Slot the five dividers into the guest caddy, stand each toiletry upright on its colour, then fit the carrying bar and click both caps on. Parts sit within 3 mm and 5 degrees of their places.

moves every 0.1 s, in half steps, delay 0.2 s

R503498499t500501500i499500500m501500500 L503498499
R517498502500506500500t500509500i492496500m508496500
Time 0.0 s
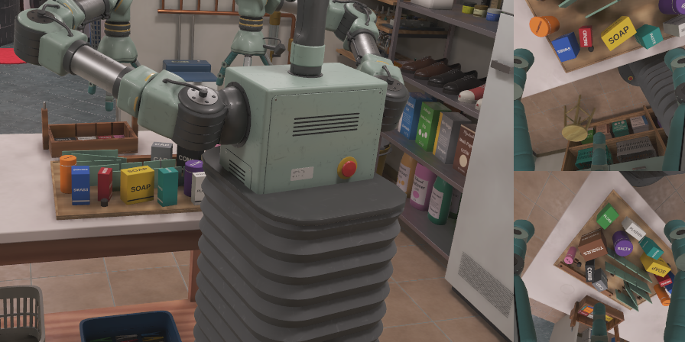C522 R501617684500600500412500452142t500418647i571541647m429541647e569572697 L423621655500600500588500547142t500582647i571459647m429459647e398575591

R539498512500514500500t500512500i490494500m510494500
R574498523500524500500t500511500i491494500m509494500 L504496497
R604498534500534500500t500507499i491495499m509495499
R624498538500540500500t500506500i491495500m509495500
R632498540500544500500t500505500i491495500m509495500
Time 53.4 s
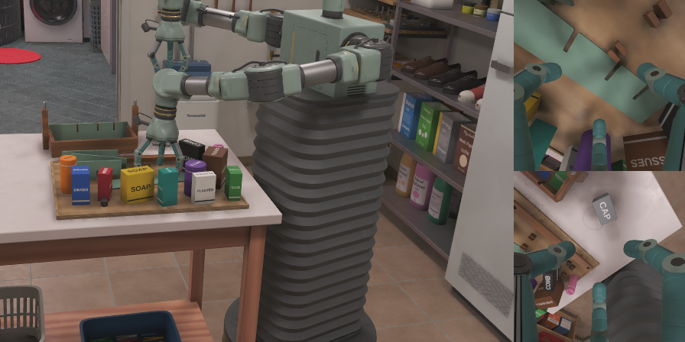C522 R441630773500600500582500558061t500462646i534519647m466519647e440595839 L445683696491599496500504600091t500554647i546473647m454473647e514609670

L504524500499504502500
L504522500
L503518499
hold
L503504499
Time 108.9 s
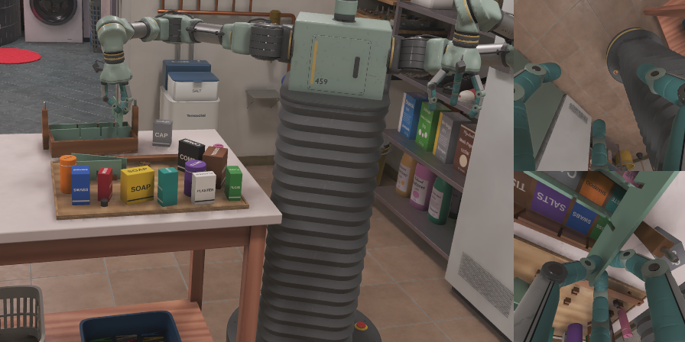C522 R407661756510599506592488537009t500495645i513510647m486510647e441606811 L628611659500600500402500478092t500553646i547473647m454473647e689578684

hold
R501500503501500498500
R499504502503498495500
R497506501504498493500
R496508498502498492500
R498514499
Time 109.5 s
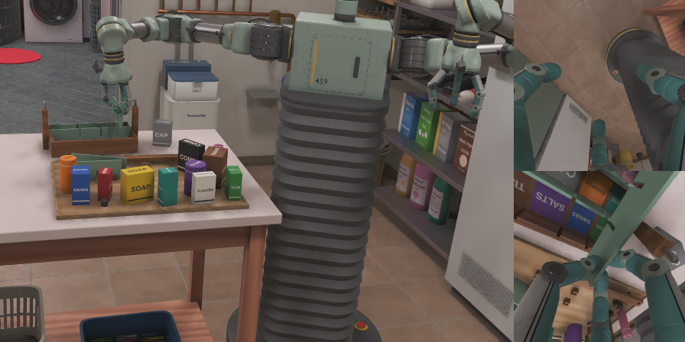C522 R407661756512599507592486537009t500495645i513510647m486510647e440605809 L628611659500600500402500478092t500553646i547473647m454473647e689578684

R500518500502500496500
R501522503
R501524503
R502524501e501522498
R504522502
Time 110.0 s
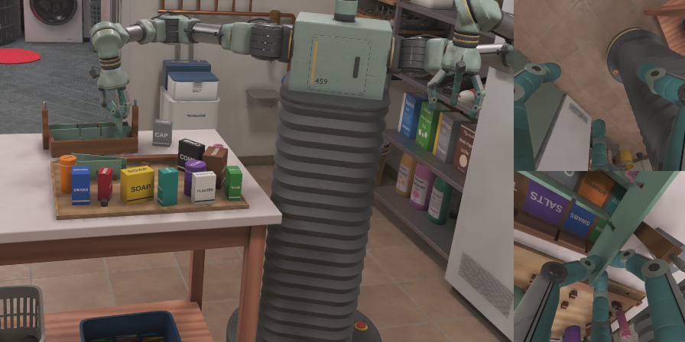C522 R406666756515598509591483537009t500495645i513510647m486510647e439607808 L628611659500600500402500478092t500553646i547473647m454473647e689578684

R504514502
hold
hold
hold
R502506501
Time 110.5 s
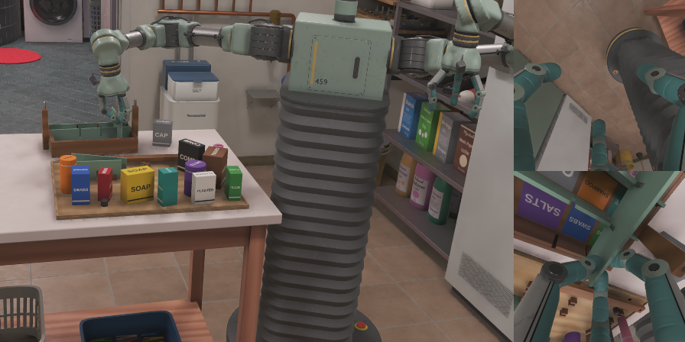C522 R406670756515598509591483537009t500495645i513510647m486510647e439609808 L628611659500600500402500478092t500553646i547473647m454473647e689578684

R502518501
R502530501
R502536501
R501538503
R501534503
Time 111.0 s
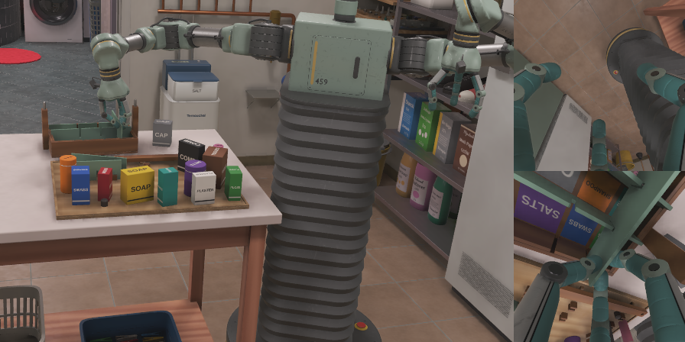C522 R406674756515598509591483537009t500495645i513510647m486510647e439611807 L628611659500600500402500478092t500553646i547473647m454473647e689578684

R504520502
hold
hold
hold
R502498501t500501499i500499500m500499500
